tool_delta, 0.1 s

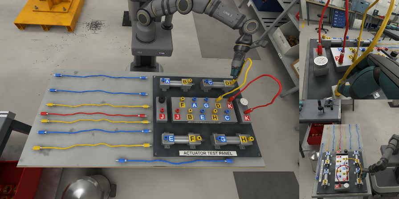R 465 550 416, 35 87 -35, -70 0 -71, 10, tips 14 24 104, 13 55 105, 6 37 59. Base. Camera 1482, 5 89 44, 100 -5 0

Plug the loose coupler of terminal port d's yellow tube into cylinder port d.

R500500500500500500501t500500500i500500500m499500503 B500500500
